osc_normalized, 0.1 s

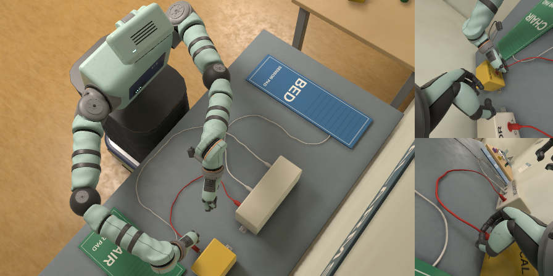R 627 -344 839, 6 -3 -100, 13 99 -2, 0, tips 14 30 90, 16 44 92, 5 38 52. L 621 -205 987, 18 9 -98, -44 90 1, 14, tips 14 -21 90, 14 -59 91, 5 -36 62. Base. Camera 887 -441 2280, -29 27 -92, 77 63 -6

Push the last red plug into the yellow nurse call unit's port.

[0.021, 0.001, 0.000, 0.000, 0.000, 0.000, 0.99, -0.001, 0.010, -0.004, 0.000, -0.011, -0.005, 0.000, 0.000, 0.007, 0.000, 0.000, 0.000, 0.000, 0.000, 0.000, 0.64, 0.000, 0.000, 0.000, 0.000, 0.000, 0.000, 0.000, 0.000, 0.000, 0.000, 0.000, 0.000]
